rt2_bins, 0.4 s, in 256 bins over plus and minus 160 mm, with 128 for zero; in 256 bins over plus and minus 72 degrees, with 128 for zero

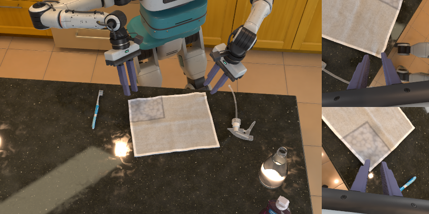R 399 -357 988, 48 -5 -87, 35 -90 25, 27. L 515 -88 992, -17 -28 -94, -96 -18 22, 30. Camera 1322 -676 2158, -55 26 -80, 44 90 0

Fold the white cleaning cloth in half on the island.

0 130 124 144 134 129 116 201 129 131 144 127 123 140 196
